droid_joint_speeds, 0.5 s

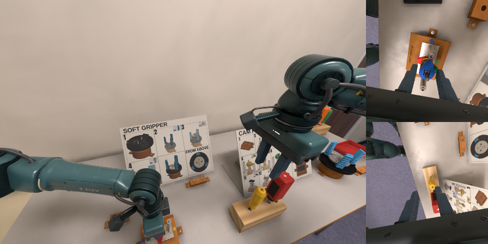R joints 114 68 -87 133 -66 101 -31, 302 -244 338, 1 0 -100, 99 16 1, 34. L joints 81 24 -103 122 -106 79 19, 306 43 107, 0 -1 -100, 99 16 0, 39. Torso joints 496. Base. Head -8 32. Camera 118 -12 596, 84 -12 -53, -14 -99 0

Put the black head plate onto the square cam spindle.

[0.00, 0.00, 0.00, 0.00, 0.00, 0.00, 0.00, 0.70, 0.10, 0.06, 0.09, 0.07, 0.13, 0.06, -0.07, 0.64, 0.000, 0.000, 0.000, 0.000, 0.00, 0.00]
